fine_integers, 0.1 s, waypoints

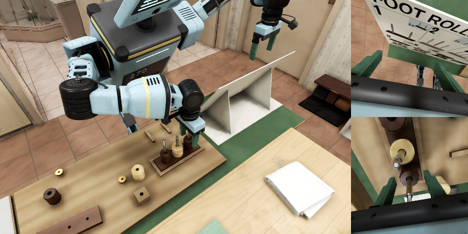R 531 -106 86, 0 0 -100, -100 8 0, 58. L 483 343 252, 0 0 -100, 0 -100 0, 110. Base. Camera 900 -457 702, -56 44 -71, 64 77 -2
53084,-10619,8573,-21321,23070,60,5826,48290,34277,25186,31411,-10,-3,11000,0,0,0

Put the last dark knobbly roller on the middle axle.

53084,-10619,13573,-21410,23125,-118,5826,48271,34277,25198,31407,-6,-1,11000,14,31,2
